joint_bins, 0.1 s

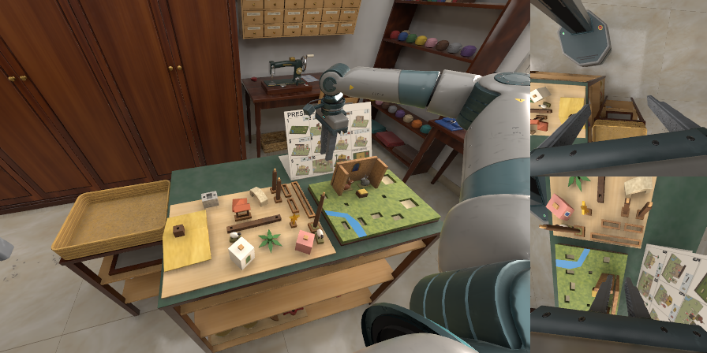R joints 108 65 -110 93 -88 89 -51, 585 -521 1005, -2 -11 -99, 98 -21 0, 28. L joints 114 61 -90 122 -68 102 -116, 462 317 1150, 0 0 -100, 0 100 0, 128. Torso joints 717. Base. Head -27 41. Camera 130 -39 1450, 67 -34 -66, -45 -89 0

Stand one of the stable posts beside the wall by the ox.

125 122 130 133 129 125 139 56 128 128 128 128 128 128 128 255 128 128 128 128 128 128
